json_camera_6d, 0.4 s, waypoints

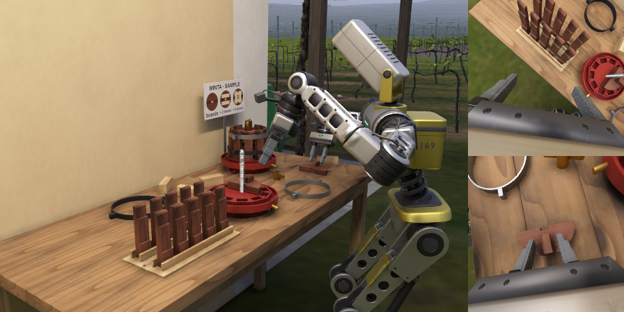R 368 18 2030, -30 94 -15, -79 -16 59, 42. L 85 -6 1228, -43 85 29, 13 -26 96, 110. Base. Camera 598, -1 -97 -26
{"right": {"position": [0.368, 0.018, 2.030], "rotation": [-0.534, -0.301, -0.790, -0.790, -0.156, 0.593], "gripper": 0.042}, "left": {"position": [0.085, -0.006, 1.228], "rotation": [-0.892, -0.451, 0.002, 0.133, -0.259, 0.957], "gripper": 0.110}, "base": [0.000, 0.000, 0.000]}

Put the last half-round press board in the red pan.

{"right": {"position": [0.368, 0.029, 2.033], "rotation": [-0.539, -0.304, -0.786, -0.785, -0.158, 0.599], "gripper": 0.003}, "left": {"position": [0.085, -0.006, 1.228], "rotation": [-0.892, -0.451, 0.002, 0.134, -0.259, 0.957], "gripper": 0.110}, "base": [0.000, 0.000, 0.000]}
